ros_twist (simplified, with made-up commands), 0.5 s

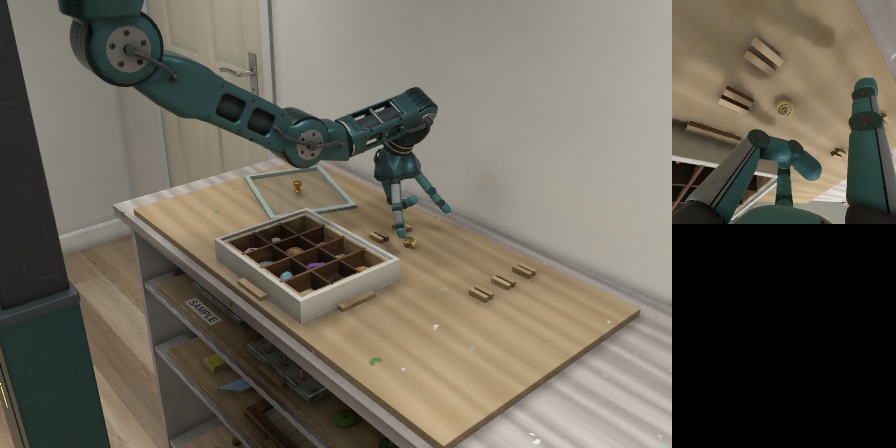R 623 -29 77, 4 -23 -97, 16 -96 23, 107, tips 0 28 101, 81 47 150, -55 32 155. Base. Camera -257 -938 694, 54 71 -45, 79 -61 -1

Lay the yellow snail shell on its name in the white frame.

twist: {linear: {x: 0.000, y: 0.000, z: 0.000}, angular: {x: 0.00, y: 0.00, z: 0.00}}
gripper: {position: 0.097}
thumb: {thumb_x: 0.000, thumb_y: 0.003, thumb_z: 0.005}
index: {index_x: -0.015, index_y: -0.009, index_z: 0.008}
middle: {middle_x: 0.018, middle_y: -0.010, middle_z: -0.004}
cmd_vel: {linear: {x: 0.000, y: 0.000}, angular: {z: 0.000}}
